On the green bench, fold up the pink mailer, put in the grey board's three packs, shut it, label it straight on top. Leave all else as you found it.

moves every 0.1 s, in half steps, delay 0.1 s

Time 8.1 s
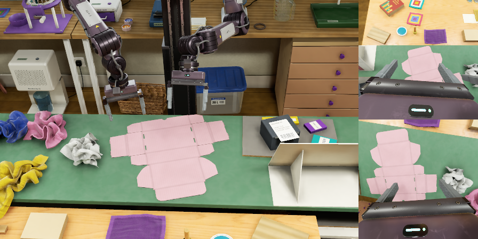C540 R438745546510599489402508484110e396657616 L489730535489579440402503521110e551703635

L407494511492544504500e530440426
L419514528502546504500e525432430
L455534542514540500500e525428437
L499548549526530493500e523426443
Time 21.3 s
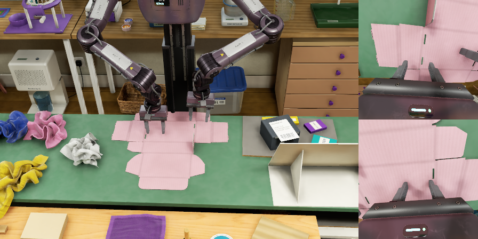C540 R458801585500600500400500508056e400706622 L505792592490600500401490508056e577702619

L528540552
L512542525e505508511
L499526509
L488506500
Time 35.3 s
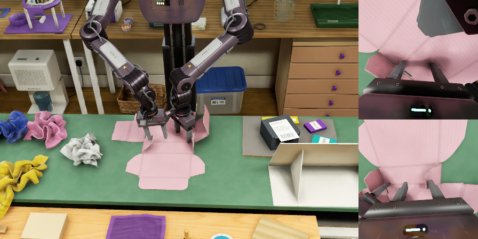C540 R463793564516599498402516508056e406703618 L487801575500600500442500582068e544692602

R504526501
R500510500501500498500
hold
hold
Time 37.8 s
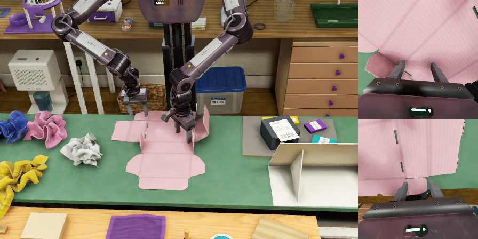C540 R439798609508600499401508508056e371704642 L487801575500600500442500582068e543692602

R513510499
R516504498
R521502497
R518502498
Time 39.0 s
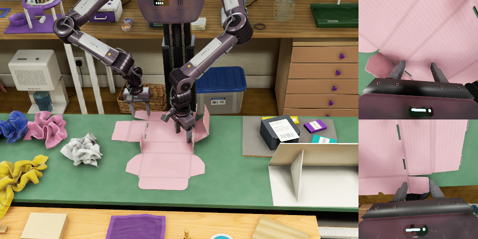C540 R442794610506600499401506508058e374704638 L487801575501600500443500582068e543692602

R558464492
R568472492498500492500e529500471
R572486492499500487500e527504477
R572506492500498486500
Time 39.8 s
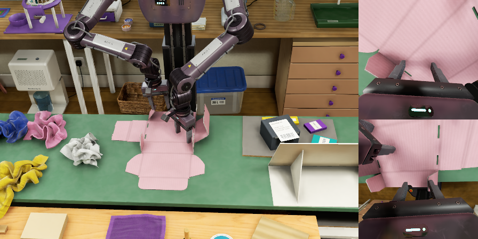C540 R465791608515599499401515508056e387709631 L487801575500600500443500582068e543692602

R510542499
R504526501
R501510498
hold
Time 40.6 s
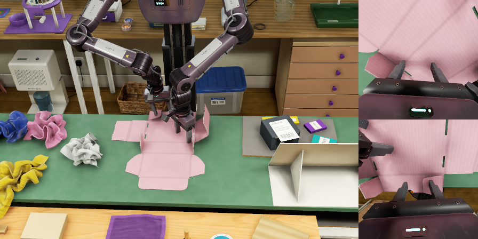C540 R465790607515599498402515508056e386708631 L487801575500600500443500582068e543692602

R426442475500500507500e456434495
R409466464500500507500e451442509
R402488460502500504500
R399500457502500504500
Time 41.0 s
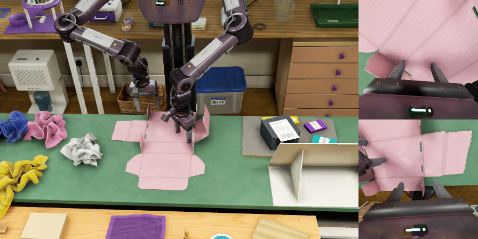C540 R449782601511599498401511509084e378698631 L487801575500600500443500582068e543692602

R398506455501500506500
R403514458
R413526462499500504500
R444554475
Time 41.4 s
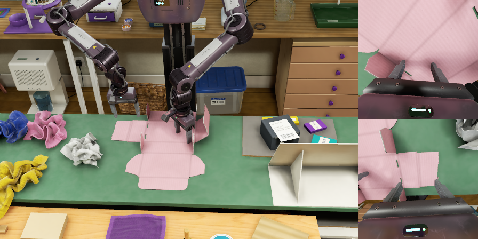C540 R426784592508600499401508509086e369694638 L487801575500600500443500582068e543692602

R479576488e513520494
R497572498
R504552501
R509528501
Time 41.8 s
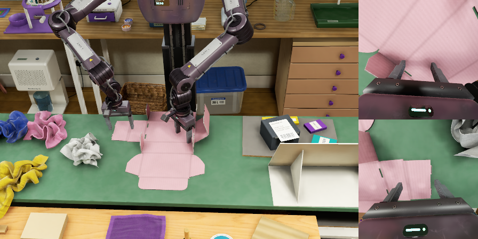C540 R422800590507600499401507509086e371698639 L487801575500600500443500582068e543692602

R513510499
R517504497
R521502497
R521502497
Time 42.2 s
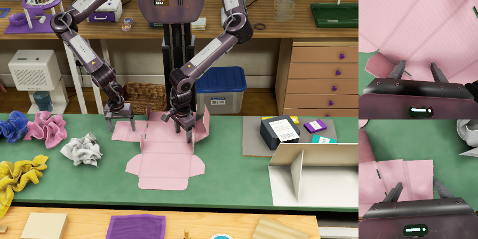C540 R423801590506600499401506509087e373699637 L487801575500600500443500582068e543692602

R516500498
R513494499
R513488499
R516478498
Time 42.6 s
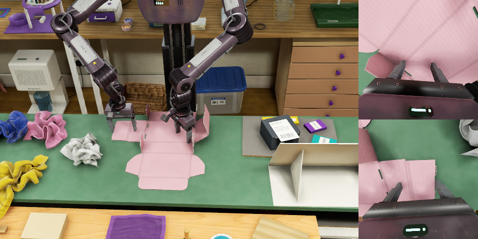C540 R424800590506600499401506509087e373699637 L487801575501600500443500582068e543692602

R521470497
R530464498
R538460496
R551460495
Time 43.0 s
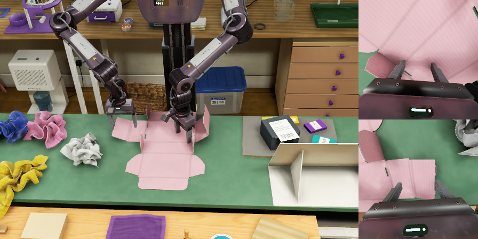C540 R426792589505600499401505509088e373697636 L487801575501600500443500582068e544692602

R561462495
R568472495
R561480495
R558492495e530498472
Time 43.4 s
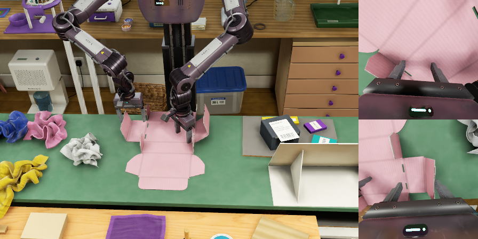C540 R436786588506600499401506509087e376697632 L487801575500600500443500582068e543692602

R554504495e535504473
R549516494
R541524496
R531526496
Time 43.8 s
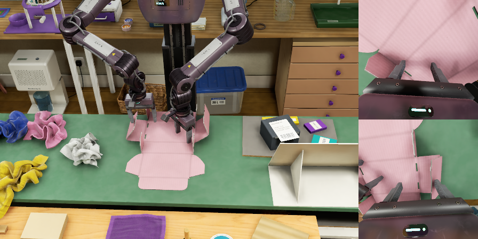C540 R448789587507600499401507509087e385699626 L487801575500600500443500582068e543692602

R521524497
R510516499
R503508499
hold
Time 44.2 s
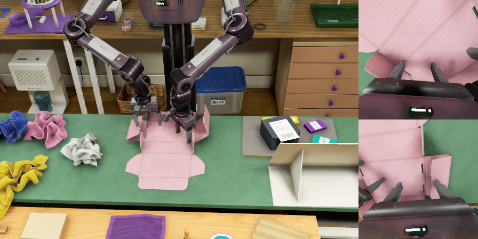C540 R451792587507600499401507509086e388701625 L487801575500600500443500582068e543692602

hold
hold
R490484501
R476468501
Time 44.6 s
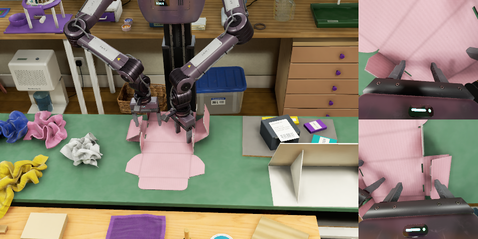C540 R451792587507600499401507509086e388701625 L487801575500600500443500582068e543692602

R458470501
R449482505
R452512504
R460542502
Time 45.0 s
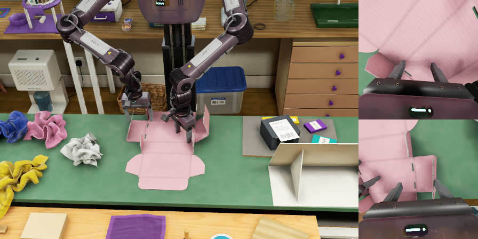C540 R442787588507600499401507509086e380698629 L487801575500600500443500582068e543692602

R474558502
R491558499
R501544498e512512496
R503528499
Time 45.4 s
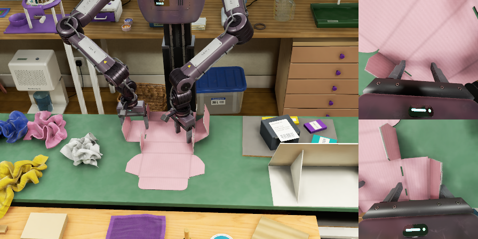C540 R437799588507600499401507509086e380702632 L487801575500600500443500582068e544692602

R508512498
R514504500
R517504499
R518502498
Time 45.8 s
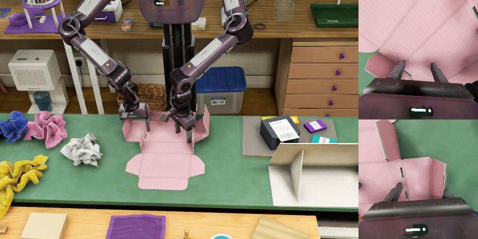C540 R438801588506600499401506509087e381702631 L487801575500600500443500582068e543692602

R516496498
R514488497
R516476498501500496500
R521466497500500493500
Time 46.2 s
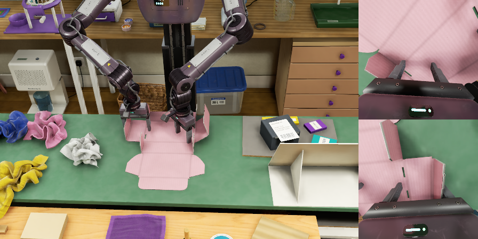C540 R439799588506600499401506509088e382702630 L487801575501600500443500582068e543692602

R528458497498500492500
R538456496499500490500
R545462496500500488500
R551470495499498487500
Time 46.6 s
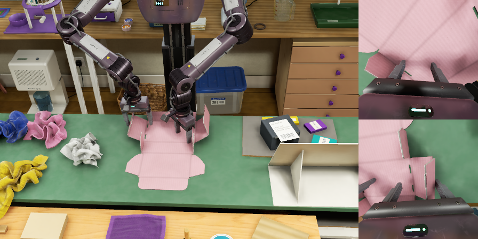C540 R442790588509600499401509509089e380700630 L487801575501600500443500582068e544692602

R557478494499498487500
R559488494499500487500
R558498495499500487500
R551508495500498486500
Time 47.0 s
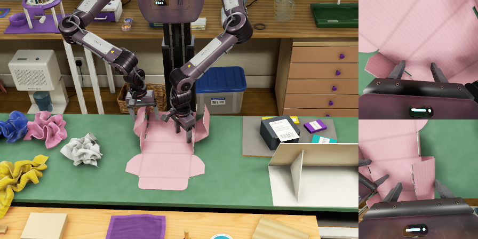C540 R450784587511599498401511509088e383699627 L487801575500600500443500582068e543692602

R531512496
R511498498
hold
hold
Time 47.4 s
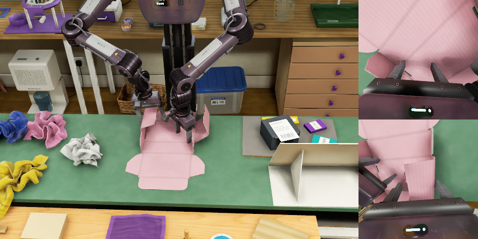C540 R456785587516599499402516508086e385700626 L487801575500600500443500582068e544692602

hold
hold
R470496502499502502460e479488510
R437490504499500504460e460480521
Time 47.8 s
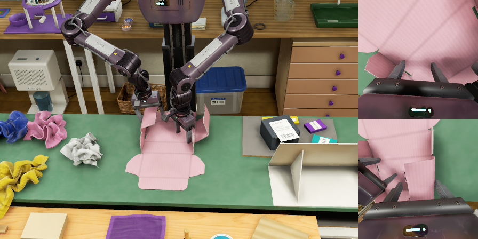C540 R456785587517599499402517508086e385700627 L487801575500600500443500582068e544692602

R427478509498494506460e455474525
R436464510496486507500e457466522
R468444512492472509464e473452504
R505436518488460511500e494440484
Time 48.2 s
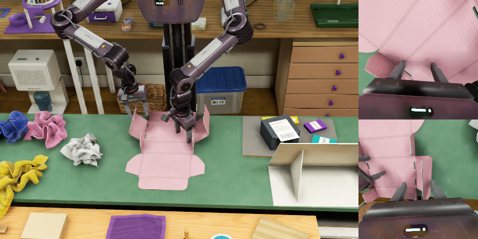C540 R441778589513599496401513500055e375694632 L487801575500600500443500582068e544692602

R529460529486454515500e511444472
R541490539486452515500e526460467
R545506541487452516500e538482465
R546508542487454516500e550486461
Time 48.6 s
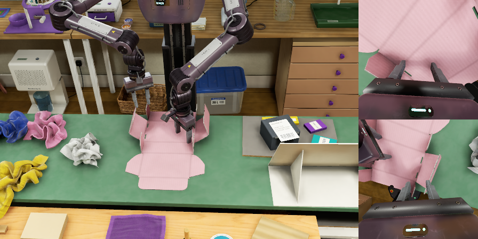C540 R447771596505599488406501465041e376683627 L487801575500600500443500582068e543692602

R545508544487454516500e554480459
R545510544486452515500e559486462
R545516541486452515500e569486461
R541524536484454513500e574488465
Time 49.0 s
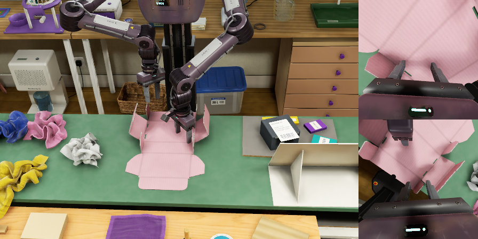C540 R459774607499597477429483431041e392679616 L487801575500600500443500582068e543692602

R533538529481456514500e569508471
R528550523480456513500e559532484
R525558521480456513500e544550491
R523564520479456510500e542548499
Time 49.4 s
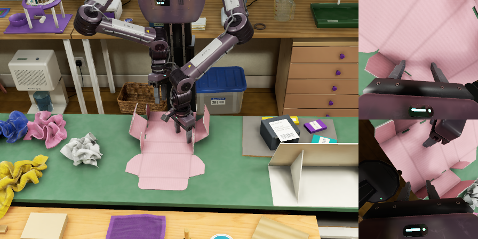C540 R465783612499593464455467417041e403681612 L487801575500600500443500582068e543692602

R524566518479454510500e548538500
R523564515479456510500e556526499
R517558504485468509500e542520499
R508548488491482503500e518512502
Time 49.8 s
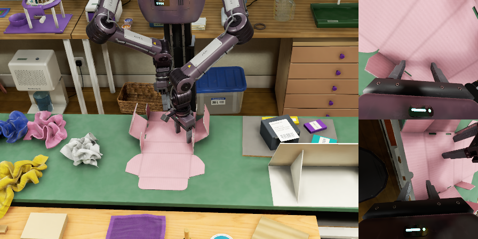C540 R470797616506586450487451414041e414690612 L487801575500600500443500582068e543692602

R500530478497492501500e499502502
R497510476e488494500
R498492484e481494500
R500480493e472498503
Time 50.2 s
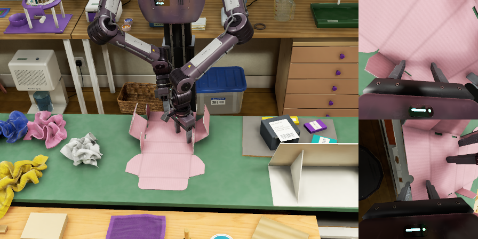C540 R470802612507585448492449415041e416692612 L487801575500600500443500582068e543692602

R498472492e462500506
R497466486504500498500e456496512
R498462477514500497500
R498462470524500497500
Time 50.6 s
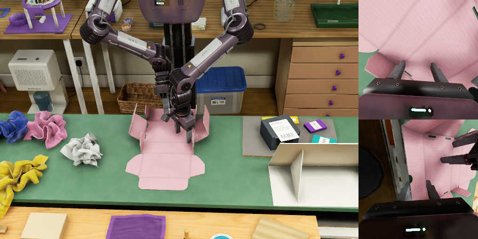C540 R470796611508587451492452413042e408692613 L487801575500600500442500582068e543692602

R499472466535502497500
R500486464543502497500
R500498467545502496500
R499508473544502495500
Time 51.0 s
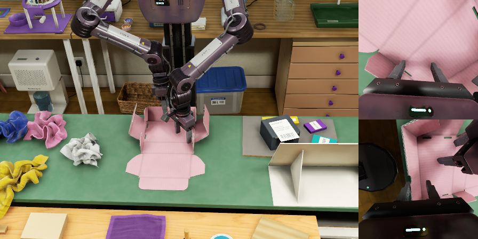C540 R470792605510598482492483402042e399684614 L487801575500600500442500581068e543692602

R496520481531502496500
R492532490518502498500
R493534496
R496528495e510512499
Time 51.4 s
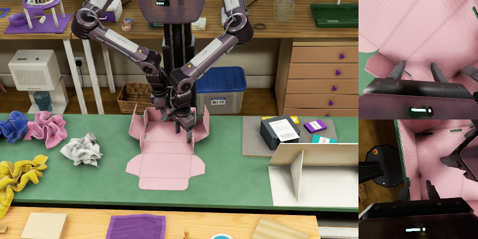C540 R469797603513599499491500400041e399686614 L487801575500600500442500581068e543692602

R498518496e511506498
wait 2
R498502496
hold
R498502496502500501500
hold
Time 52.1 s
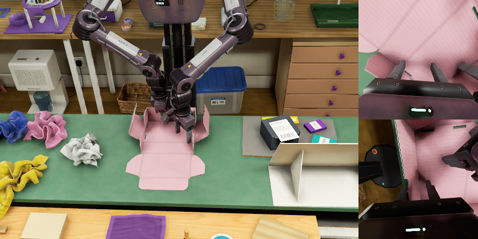C540 R469799603513599498491499400041e401688614 L487801575500600500442500581068e543692602

hold
R498504496500502500460 L502526504500500500504
R498506496
R497506498
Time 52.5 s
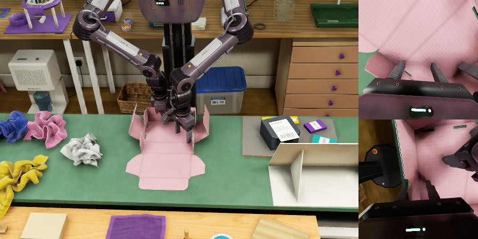C540 R469800602513599498491500400041e401688614 L487801575500600500442500581068e543692602

hold
hold
R498502496 L501520503
L503494499500508500500
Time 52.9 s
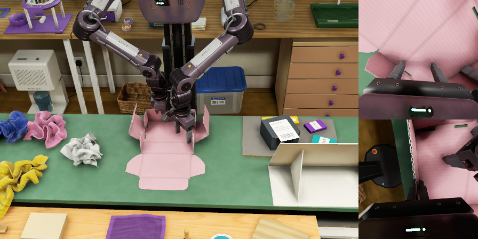C540 R469800602513599498491499400003e401688614 L487801575500600500442500581068e543692602

R497504501 L504462493500518500500
R498508503 L503426485497532501500
R497514505 L506412480496544499500
R497518505 L518432469496548499500
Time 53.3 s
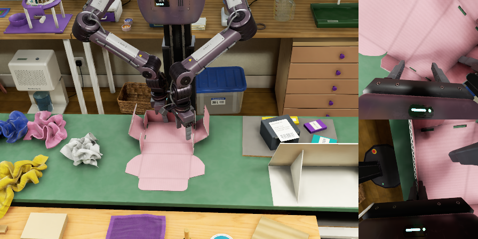C540 R469800601513599498491499400003e401688614 L488790572500600499458501591072e546687601

R497522505 L527460458496550499500e508456496
L535484447494550498500
L536502445494548498500
L528534461497534498500
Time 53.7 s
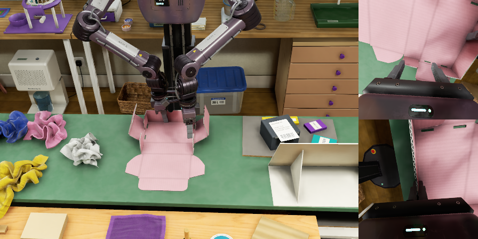C540 R469800601513599497491499400003e401688614 L494783563500600495495505600072e549677600

L514562478497518498500
L504572493
L501560498
L500534500
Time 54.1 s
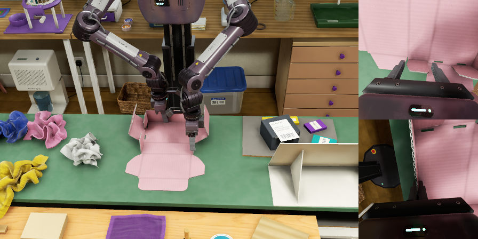C540 R469800601513599498491499400003e401688614 L497797558500600493508507599072e545684600

hold
hold
L502500501
L500502500500500500460
L500504500500502500460
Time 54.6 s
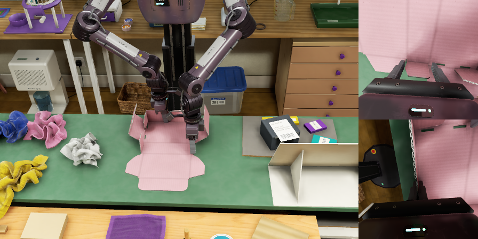C540 R469800601513599498491499400003e401688614 L497798558500600493508507599072e544685600

L500504500500500500460
L502502501497500501500
L501498503493500503500
L502496504484500502460
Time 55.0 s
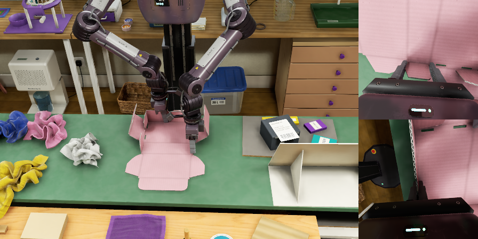C540 R469800601513599498492499400003e401688614 L497798558499599490508510599058e546685601

L503496507476500501490e525490502
L502494508467500502490
L502494508465500503490
L501494510465500503500
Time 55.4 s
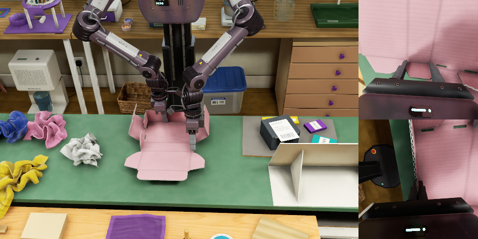C540 R469800601513599498492499400003e401688614 L497797558498595470508530595057e551683601

L501494510469500504500
L502498508482500502500
hold
L502502504498500499500
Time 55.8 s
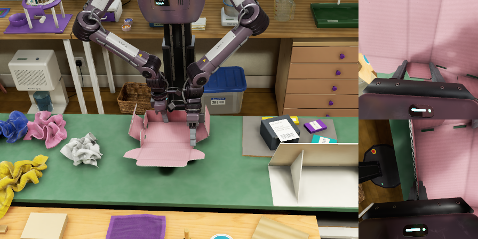C540 R469800601513599498492499400003e401688614 L497795559496588453507547588057e556683602

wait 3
L501502506500500500511
L502498511
L505490522510500499500
L507480533521500497500
